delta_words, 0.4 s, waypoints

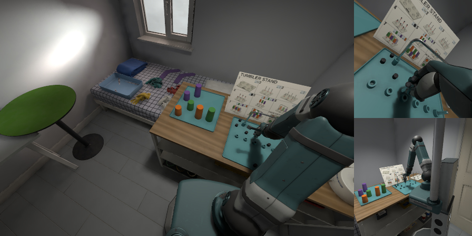R 482 682 391, 0 100 1, 63 0 77, 0, tips 15 38 124, 24 51 125, 7 55 125. Base. Camera 769, 0 79 61, 100 0 0

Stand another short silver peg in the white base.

R right 95 up 36 near 24 cw 9 open 1t502509497i499496498m499495498
